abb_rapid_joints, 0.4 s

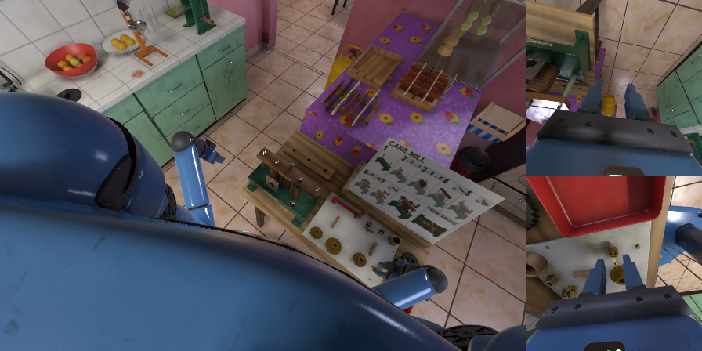R joints 49 -3 83 9 -87 -125, 306 -424 820, 5 19 -98, -96 27 0, 32. L joints 40 -3 116 21 -97 -49, 421 396 1014, 41 -11 -90, 26 97 0, 41. Torso joints 825. Base. Camera 87 26 1731, 41 19 -89, 41 -91 0
T_ROB_R: MoveAbsJ [49.4,-2.5,83.5,9.3,-87.2,-124.5], vmax, fine, tool0;
T_ROB_R: g_MoveTo 31.7;
T_ROB_L: MoveAbsJ [39.5,-3.3,116.5,20.7,-97.4,-48.8], vmax, fine, tool0;
T_ROB_L: g_MoveTo 40.8;
Set_torso [825.4];
Set_base [0.0,0.0,0.0];

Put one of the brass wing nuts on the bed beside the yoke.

T_ROB_R: MoveAbsJ [49.3,-0.9,76.3,9.3,-81.9,-126.3], vmax, fine, tool0;
Set_base [0.0,-0.2,0.0];
